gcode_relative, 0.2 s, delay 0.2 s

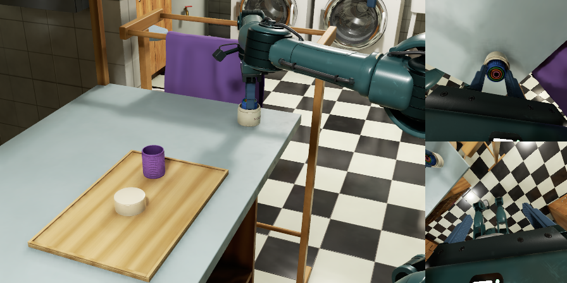R 386 -157 326, 0 0 -100, 0 -100 0, 110. L 583 106 63, -1 0 -100, 76 -65 -1, 40. Base. Camera -340 1045 633, 67 -58 -47, -66 -75 0

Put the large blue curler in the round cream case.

T2 G91 G1 X0.0 Y0.0 Z-0.4 A0.1 B0.0 C0.0 S55.2
